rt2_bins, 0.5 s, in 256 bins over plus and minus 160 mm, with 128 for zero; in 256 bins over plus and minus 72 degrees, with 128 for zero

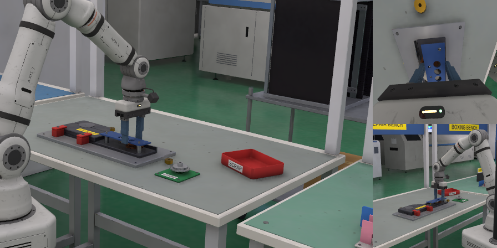R 506 107 57, -1 1 -100, -96 -27 0, 52. Camera -448 -1467 592, 57 78 -25, 81 -58 5

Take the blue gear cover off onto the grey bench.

0 142 131 145 128 128 128 158
